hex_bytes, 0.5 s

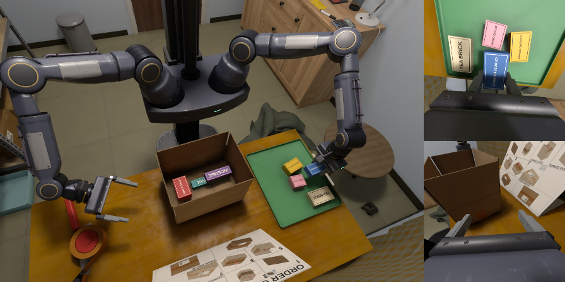R -222 763 222, 90 42 -7, -7 0 -100, 108. L 501 823 399, 0 100 0, -39 0 92, 45. Base. Camera 918, 6 85 52, 100 -7 0

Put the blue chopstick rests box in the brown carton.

7FE7FE7FB800800800052C6E8F34E180080838C9DB800800800
